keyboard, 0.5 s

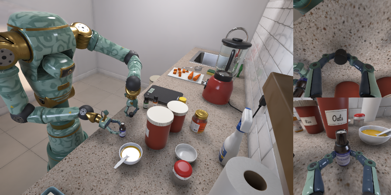R -67 486 487, 93 23 -28, -29 0 -96, 19, tips 0 -14 95, 0 16 96. L -30 485 590, -1 100 0, 85 1 53, 14, tips 0 11 95, 0 -15 95. Camera 520, 5 54 84, 100 -9 0

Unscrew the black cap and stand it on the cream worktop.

R> f1 x15 L> a1 f24 w1 e4 x14
